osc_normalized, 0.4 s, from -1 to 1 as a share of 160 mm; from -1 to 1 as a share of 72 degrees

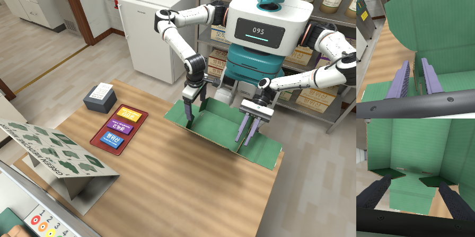R 480 -114 902, -9 0 -100, 100 -2 -9, 110. L 528 127 878, 88 0 -47, 0 -100 0, 28. Base. Camera 1057 178 1620, -52 -36 -77, -53 85 -4

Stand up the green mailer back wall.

[-0.108, 0.001, -0.010, 0.002, 0.026, -0.002, -0.71, -0.121, 0.030, 0.232, -0.004, 0.017, -0.007, 0.57, 0.000, 0.000, 0.000]
